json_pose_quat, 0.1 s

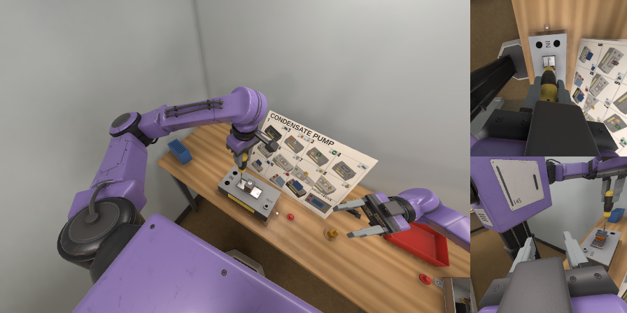R 347 -174 260, -60 80 -6, 80 60 0, 56. L 406 153 256, 0 1 -100, 92 -38 0, 28. Base. Camera 115 34 686, 54 27 -80, 45 -89 0
{"right": {"position": [0.347, -0.174, 0.260], "rotation": [0.614, -0.326, -0.649, -0.308], "gripper": 0.056}, "left": {"position": [0.406, 0.153, 0.256], "rotation": [0.002, -0.832, -0.555, -0.004], "gripper": 0.028}, "base": [0.000, 0.000, 0.000]}

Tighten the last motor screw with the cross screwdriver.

{"right": {"position": [0.348, -0.175, 0.260], "rotation": [0.615, -0.326, -0.649, -0.308]}, "left": {"position": [0.405, 0.153, 0.260], "rotation": [-0.001, -0.812, -0.584, 0.001], "gripper": 0.000}}
